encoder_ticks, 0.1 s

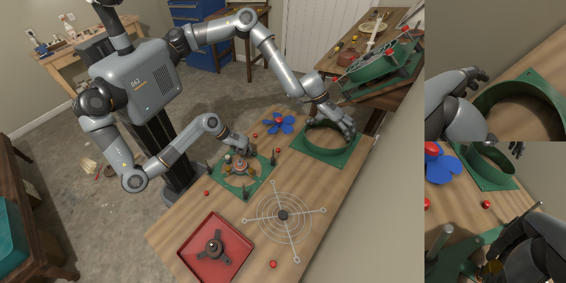R joints 25 22 -65 113 1 -79 56, 445 71 50, 1 0 -100, 93 37 1, 17, tips 16 29 123, 25 61 125, 6 64 125, -14 42 56. L joints 84 59 -117 77 76 -17 48, 720 314 74, 0 0 -100, -99 14 0, 96, tips 17 37 106, 32 -130 107, 6 -131 107, -20 -131 104. Torso joints 657. Base. Camera 773 -376 731, -51 47 -72, 80 57 -20
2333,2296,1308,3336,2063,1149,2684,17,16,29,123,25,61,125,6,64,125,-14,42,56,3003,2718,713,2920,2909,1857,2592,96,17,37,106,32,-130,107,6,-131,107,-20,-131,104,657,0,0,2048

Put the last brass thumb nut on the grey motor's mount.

2339,2305,1309,3341,2083,1157,2661,18,16,29,123,25,63,125,6,65,124,-13,42,56,3003,2718,713,2920,2908,1857,2593,96,17,37,107,32,-130,107,6,-130,108,-21,-131,104,657,0,0,2048
